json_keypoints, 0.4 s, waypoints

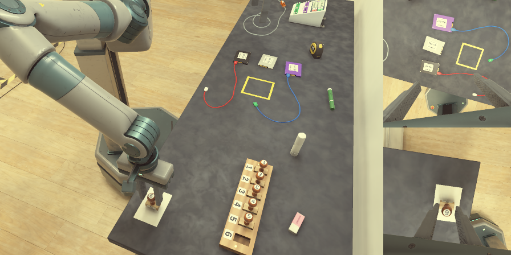R 143 -733 54, -1 0 -100, -90 43 1, 38. L 550 -90 276, 0 0 -100, 0 -100 0, 128. Base. Camera 228 -1111 755, 5 67 -74, 100 -6 1
{"right": {"points": [144.0, -732.6, 174.0, 169.6, -745.3, 53.8, 117.0, -720.2, 54.1]}, "left": {"points": [550.3, -89.8, 395.8, 550.0, -163.5, 275.6, 550.0, -15.5, 276.0]}, "base": [0.0, 0.0, 0.000]}

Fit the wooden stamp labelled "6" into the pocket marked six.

{"right": {"points": [143.2, -732.1, 167.3, 169.4, -744.8, 47.3, 116.6, -720.0, 47.3]}, "left": {"points": [550.0, -89.1, 396.0, 549.9, -162.9, 275.9, 549.9, -14.9, 276.0]}, "base": [-0.1, 0.1, 0.001]}
